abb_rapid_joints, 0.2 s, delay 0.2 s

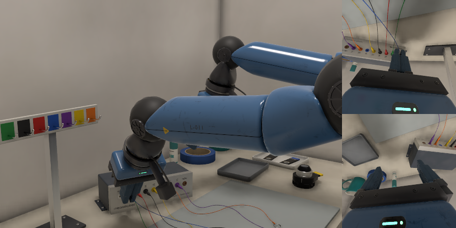R joints -13 21 80 -6 -85 21, 616 -120 928, 29 -4 -96, 14 99 0, 94. L joints -4 18 66 16 -52 -29, 652 129 859, 51 -26 -82, 44 90 0, 5. Torso joints 781. Camera 158 650 1168, 58 -79 -19, -81 -59 0
T_ROB_R: MoveAbsJ [-12.6,21.1,79.6,-6.1,-85.0,20.6], vmax, fine, tool0;
T_ROB_R: g_MoveTo 94.0;
T_ROB_L: MoveAbsJ [-3.8,17.8,66.3,16.2,-52.4,-28.9], vmax, fine, tool0;
T_ROB_L: g_MoveTo 4.5;
Set_torso [780.7];

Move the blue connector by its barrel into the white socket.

T_ROB_R: MoveAbsJ [-14.1,20.1,78.9,-7.9,-80.8,23.8], vmax, fine, tool0;
T_ROB_L: MoveAbsJ [-3.7,19.7,59.7,17.2,-47.7,-30.6], vmax, fine, tool0;
T_ROB_L: g_MoveTo 0.0;
